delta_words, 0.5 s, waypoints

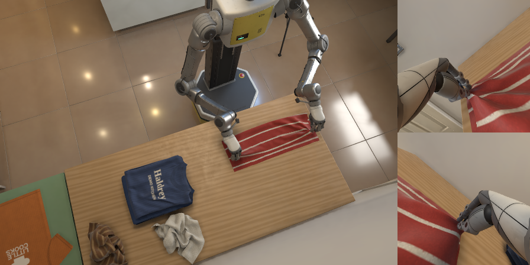R 217 1602 418, 13 91 -39, 39 -41 -83, 0, tips 17 40 135, 25 54 135, 6 56 136, -11 51 132. L 676 1604 583, 14 91 -38, -22 40 89, 0, tips 17 -42 135, 28 -53 135, 6 -56 136, -11 -51 131. Base. Camera 2459, 0 94 33, 100 0 0

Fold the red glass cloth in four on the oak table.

R right 2 down 13 near 12 tipaway 1 cw 1t503524490i496487494m500492496 L right 11 down 13 near 9 ccw 1 tipleft 1t503477490i494512494m500508496r500500500 B500500500
